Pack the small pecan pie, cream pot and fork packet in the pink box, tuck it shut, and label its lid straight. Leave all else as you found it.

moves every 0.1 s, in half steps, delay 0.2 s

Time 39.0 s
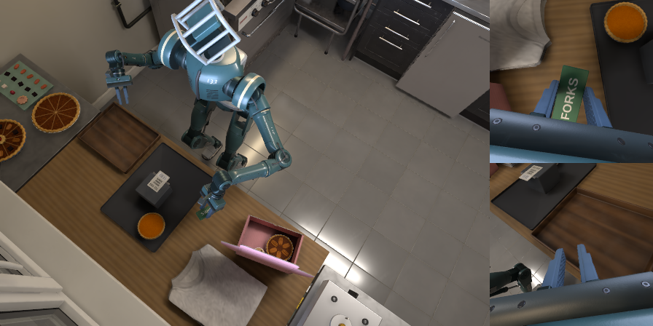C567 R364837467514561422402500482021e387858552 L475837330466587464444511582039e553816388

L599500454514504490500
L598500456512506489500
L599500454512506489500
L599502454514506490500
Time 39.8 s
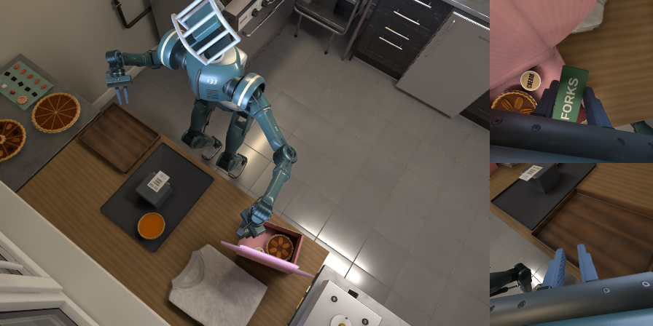C567 R364837467514561422402500482021e387858552 L518838311475596485451501587039e552808386

L503528497501500498500
hold
hold
hold
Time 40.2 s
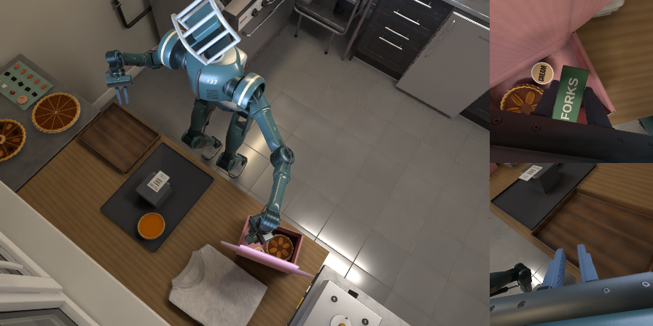C567 R364837467514561422402500482021e387858552 L522844308477597488452500588039e552809386

L502522501
L506546500
L504570499
L500584500
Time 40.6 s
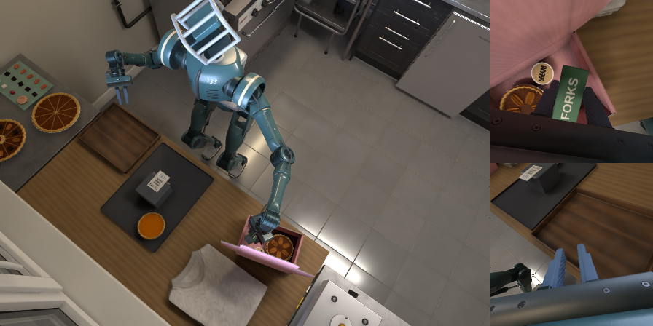C567 R364837467514561422402500482021e387858552 L523847308478597487452500588039e553811387

L498580499
L500564500
L500546500
L500532500500502500510
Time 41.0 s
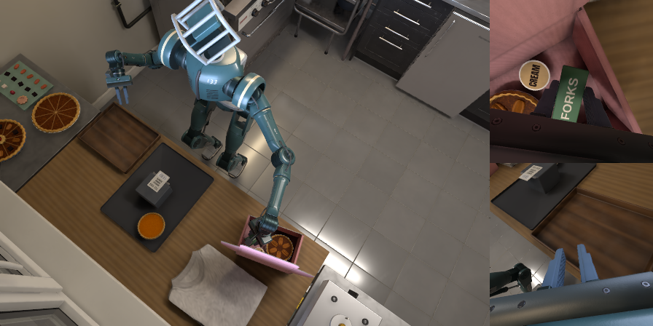C567 R364837467514561422402500482021e387858552 L523863308478597488452500588039e553816388

L500516500500500500507
hold
L502498501500500500500
hold
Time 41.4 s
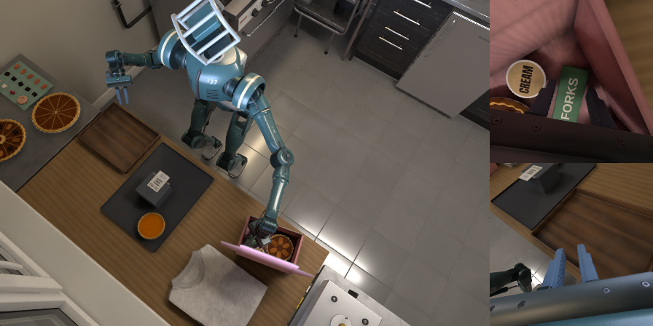C567 R364837467514561422402500482021e387858552 L523869308477597488452500588046e553818388

L500500500
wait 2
L500476500
L500450500
L500422500
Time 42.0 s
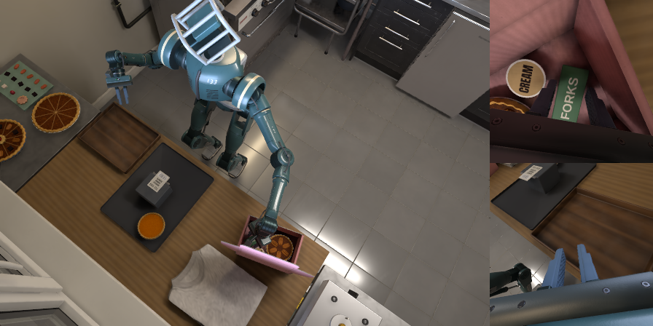C567 R364837467514561422402500482021e387858552 L523869309477597488452500588046e553817388

L499404502
L502396507
L507398517
L516414540
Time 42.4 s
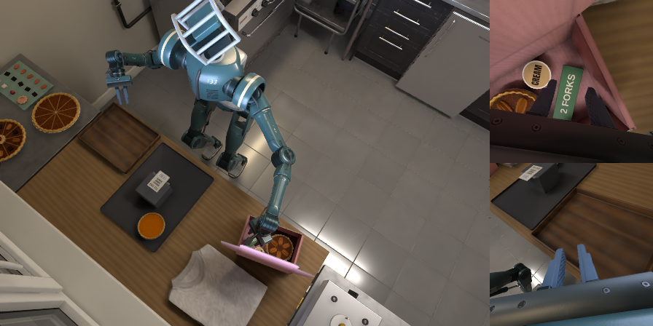C567 R364837467514561422402500482021e387858552 L523851309477597488452500588046e554810387

L523436561
L521458561
L516474546
L507490524
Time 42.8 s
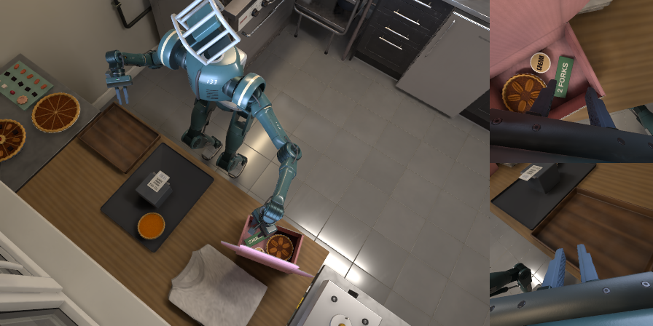C567 R364837467514561422402500482021e387858552 L527834318478597487452501588046e564806393

L502498507
hold
L500500500
hold
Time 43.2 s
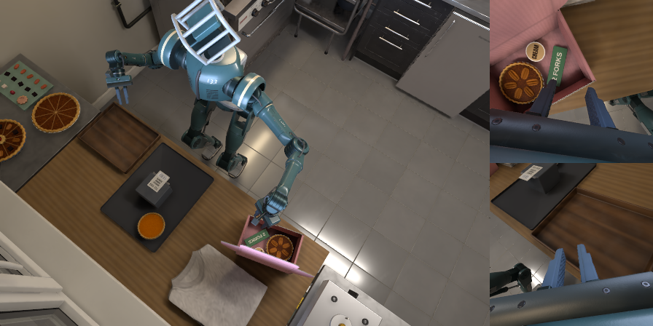C567 R364837467514561422402500482021e387858552 L528831323477597488452500588046e567805395

B500502500
B500504501
B501507502
B501509503
B501512504
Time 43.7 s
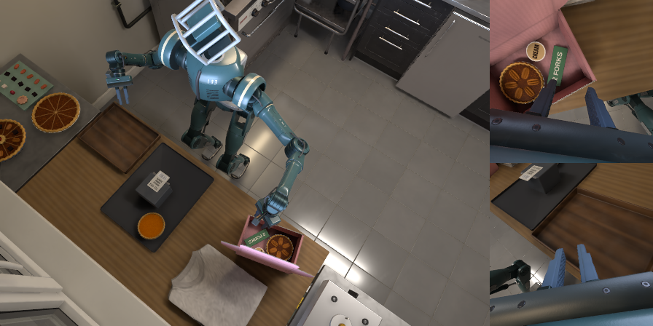C567 R365837466514561422402500482021e388858550 L529831322477597488452500588046e568805394

B501515505
B502518505
B502520506
B502522507
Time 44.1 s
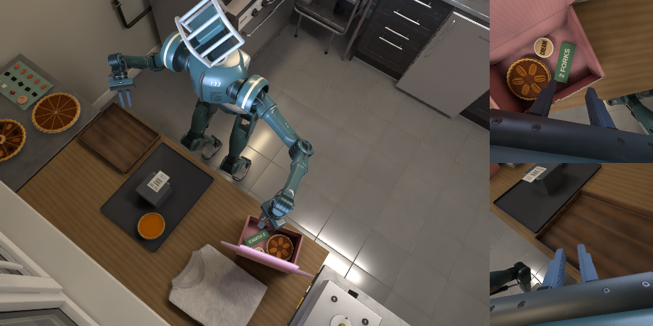C567 R370837461515561423402500481021e392858545 L536831319478597487451500587046e574805391

B502524508
B502526508
B502529509
B503531509
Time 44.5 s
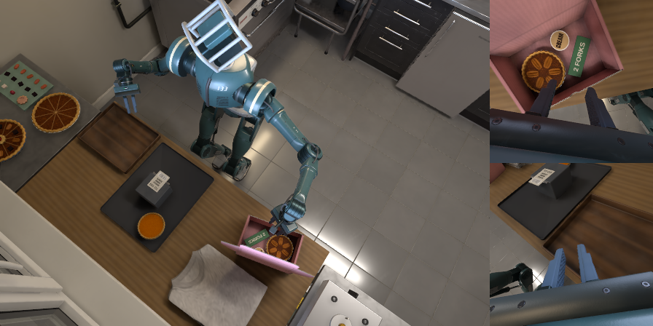C567 R378837452517561423402500479021e399858537 L547831314478597487449500586046e585805387

B503532510
B503533510
B503535511
B503537511
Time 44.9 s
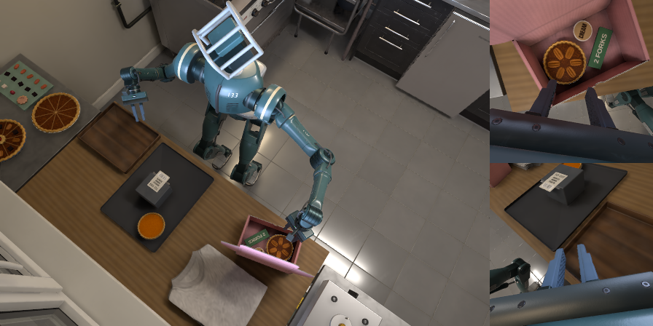C567 R390837441519561423403500476021e409858525 L563831307478597486447500585046e599805381

B503538512
B503539512
B503539512
B503539512
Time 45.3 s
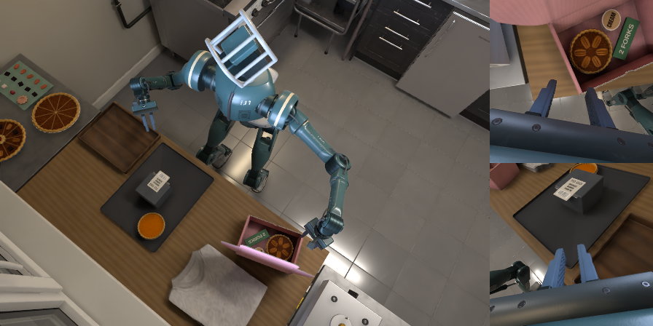C567 R405837428522561424404500473021e421858513 L582831300479597486444500583046e616805375

B503540512
B503540512
B503540512
B503540512
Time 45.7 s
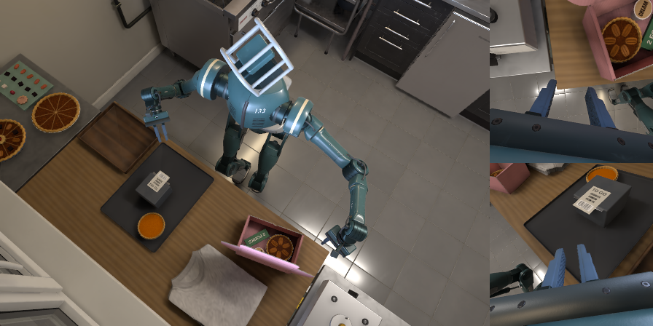C567 R421837414524561425405500469021e434858500 L603831293479597485441500581046e634805369

B503539512
B503539512
B504538512
B504537511
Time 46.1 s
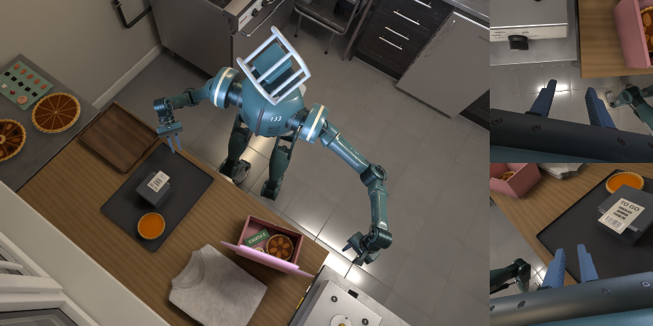C567 R438837401527561426406500466021e447858487 L624831287480597484438500578046e652805364

B503535511
B502534511
B502533510
B503531509
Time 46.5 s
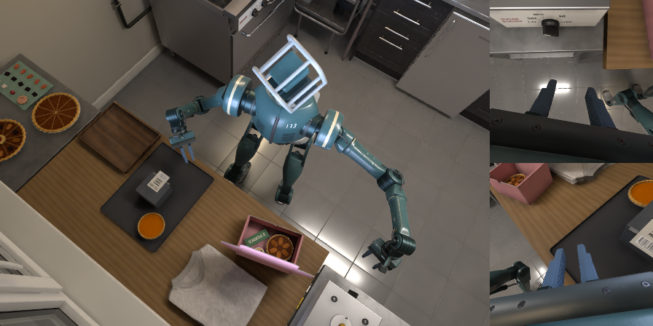C567 R453837390530562427407500462021e460858476 L644831282480597483435500576046e668805360

B503529509
B502527509
B502525508
B502523507
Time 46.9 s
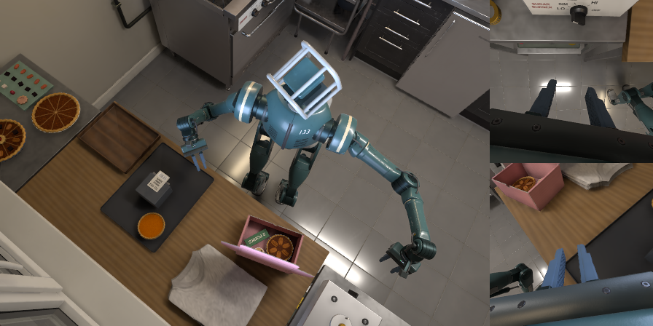C567 R467837381532562428408500460021e470858468 L660831279481597483433500574046e682805357

B502521506
B502518505
B501515504
B501513504
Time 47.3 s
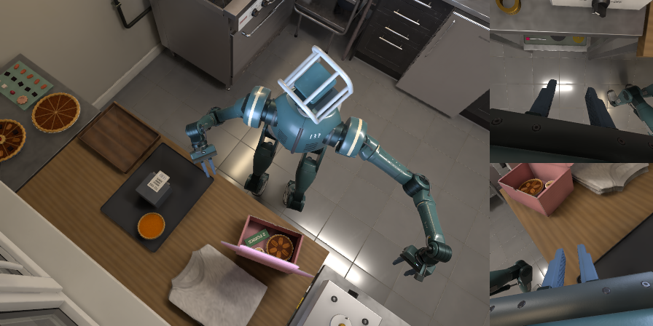C567 R477837374533562429409500458021e478858462 L672831276481597482432500573046e692805355

B501510503
B501507503
B500505502
hold
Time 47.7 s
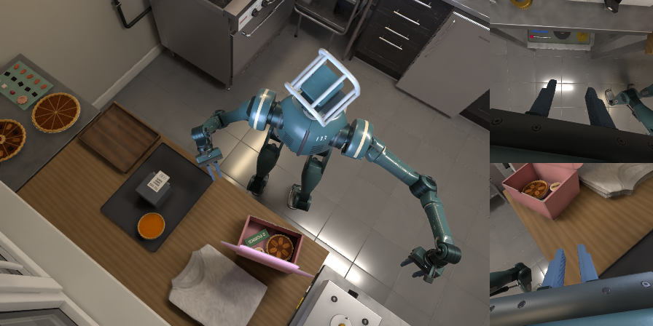C567 R482837371534562429410500457021e482858459 L678832275481597482431500572046e697805355

hold
hold
R505490480499494502515 L478498496496508499488
R513476458497488503500 L456494493494516500500
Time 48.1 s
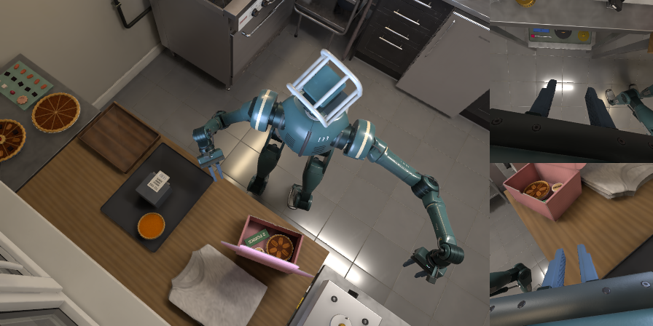C567 R483837371534561429410500457021e483858458 L680831275481597482431500572046e697805355

R519464435494482506500 L430492488489522500500
R524456420493478508500 L414490486485528499500
R527450412493474508500 L405490486485532499500
R526448409493474508500e456454397 L404488485485534501500
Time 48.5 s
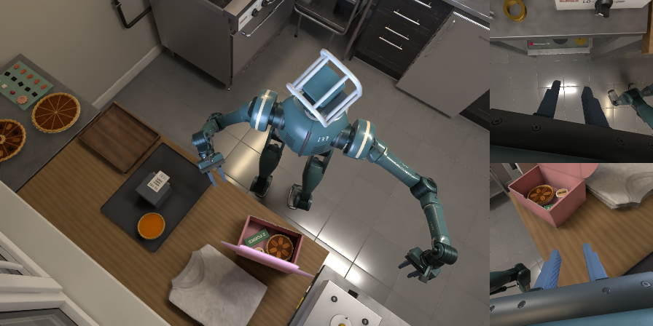C567 R486832360539561431415496448036e472851447 L668830273479595479440505580034e695807352

R526448409491474507500 L399488485487534502500
R528448410491474507500 L397488487489534500500
R528448408491474507500 L394488488493536502500
R526448408491474507500 L394488488497536501500
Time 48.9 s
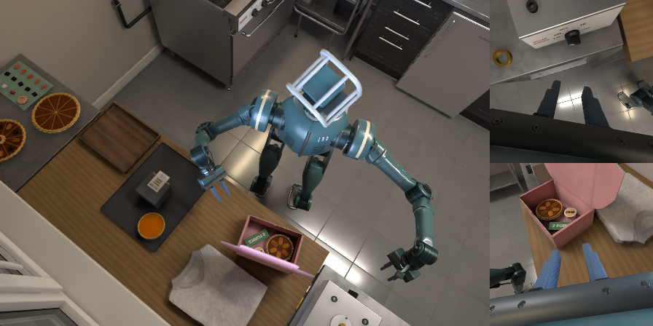C567 R492821341549560437427488432036e465841424 L647828270473593475462514592034e688809344

R526448408490474509500 L394488488502536501500
R528448408490474509500 L393488490504536501500
R528448408491474507500 L397488491508534501500
R528448410493474508500e543432403 L399488492512534502500
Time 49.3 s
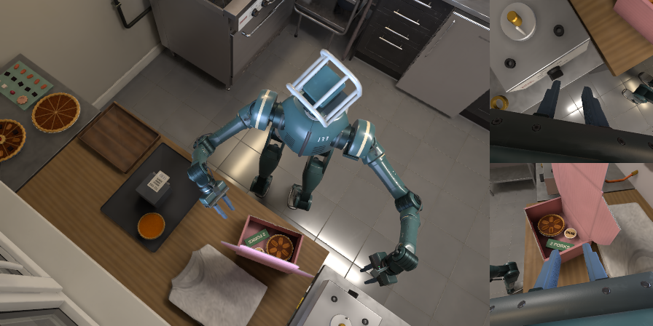C567 R498810321557560444443480420036e468830401 L624825267467593482489515598034e673809334

R527450412493476508500 L400490494515534501500
R525454418493478508500 L404492496515532499500
R519462435493482508500 L406492496513530500500
R514474454494486504500 L411496500511526500500
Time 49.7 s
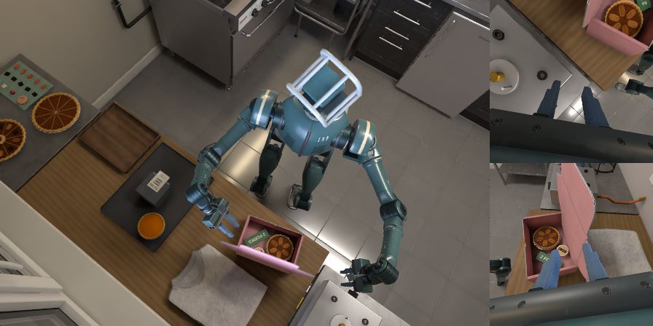C567 R503799302564561453460474412036e477813382 L602823266464593500514505599034e651802325

R509486475 L430506507506514500500
R503496491497498501500 L452512509502504501500
L479510505500500500500
hold
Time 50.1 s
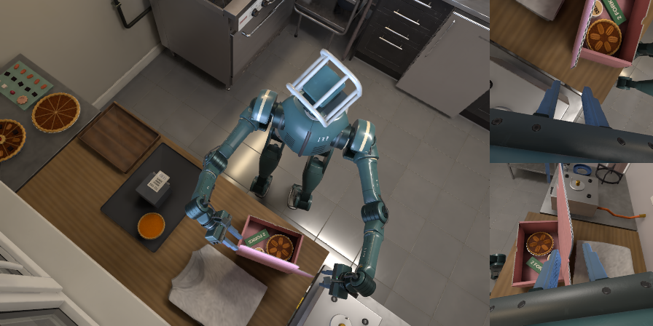C567 R505794294566561456468470410036e481805377 L585823266465593512529498596034e635797323

L500500500
hold
R503502499 L497502501500500500483
R513514492 L483508505
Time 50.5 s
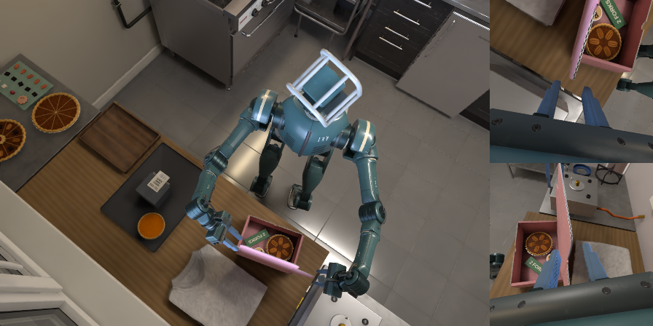C567 R506794294566561456469469410036e481806377 L583824267465593512529498596034e635797323

R529528485498500499480 L469514508
R536536481496502501500 L462518510
R534536482490502503500 L464518511500500500483
R522522491480500508500 L476512508
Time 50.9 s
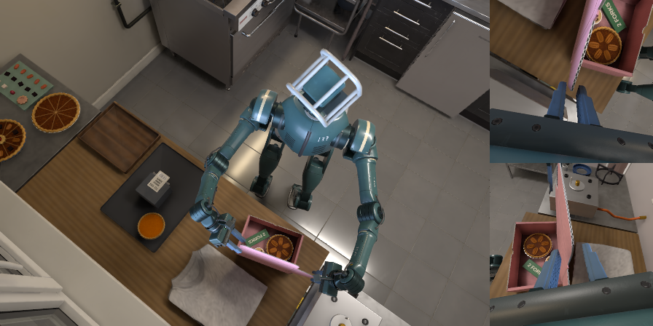C567 R511799291565561455468468411026e483810376 L578826268465593512529498596017e632799323

R510510501471500511492 L490504505500498500500
R507506509466498511500 L495502502500496500500
R507502509464498513500e491552526 L496502505502496501500
R507504509462500512497 L497502503
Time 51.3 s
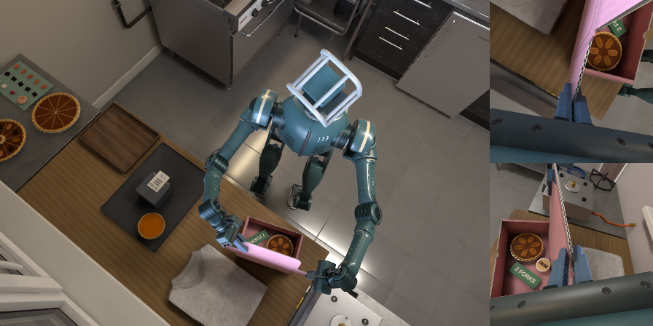C567 R513802291561556444471450419010e481818380 L575828269465593511528499596002e632800324

R507506509461500514500
R507504509461500514504
R507504505469498510500
R504502499483498505500
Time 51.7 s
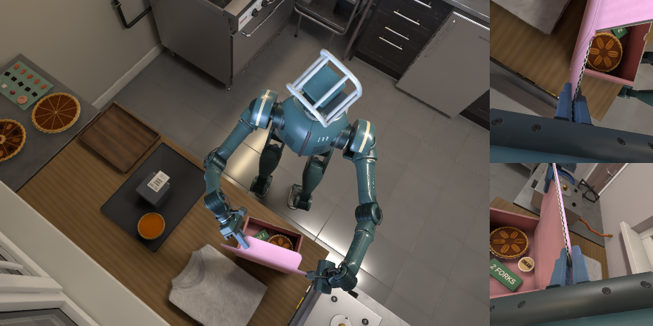C567 R514803293556544430477427435009e478829387 L575828270464593511527499596002e632801323

R503502497494500500497
R503502497498500499500
R500500500500500500500 L500500500500500500500
hold
